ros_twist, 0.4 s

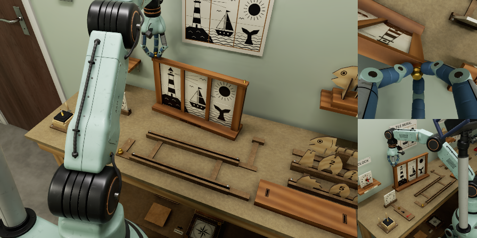R 572 155 263, 0 0 -100, 20 98 0, 14, tips 0 -16 146, 13 7 146, -12 9 146. Base. Camera -248 -314 754, 68 31 -66, 40 -91 -1

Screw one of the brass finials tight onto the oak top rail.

twist: {linear: {x: 0.000, y: 0.000, z: 0.000}, angular: {x: 0.00, y: 0.00, z: 0.00}}
gripper: {position: 0.012}
thumb: {thumb_x: 0.000, thumb_y: -0.021, thumb_z: 0.010}
index: {index_x: 0.032, index_y: 0.008, index_z: 0.015}
middle: {middle_x: -0.021, middle_y: 0.022, middle_z: 0.013}
cmd_vel: {linear: {x: 0.000, y: 0.000}, angular: {z: 0.000}}
